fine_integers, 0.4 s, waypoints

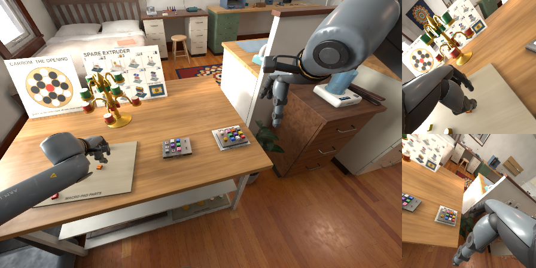R 493 -154 1142, 0 0 -100, 100 0 0, 96, tips 17 -13 122, 29 106 124, 6 107 125, -18 107 121. L 493 410 874, 4 0 -100, -94 -34 -4, 9, tips 17 -29 123, 25 -65 125, 6 -44 75, -13 -40 66. Camera 130 5 1404, 69 5 -72, 7 -100 0
49305,-15399,114207,-22197,-22206,-4,9600,1684,-1268,12194,2906,10595,12350,560,10699,12462,-1797,10678,12109,49285,40979,87368,-25554,17871,-499,882,1693,-2872,12350,2509,-6451,12493,560,-4357,7473,-1311,-4023,6640

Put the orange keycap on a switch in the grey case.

49333,-15380,114179,-22208,-22204,6,9600,1682,-1267,12194,2905,10594,12350,560,10697,12462,-1797,10676,12109,47429,45736,84483,-25268,18169,-416,923,1717,-2958,12352,2542,-6428,12489,560,-4361,7445,-1321,-4032,6620
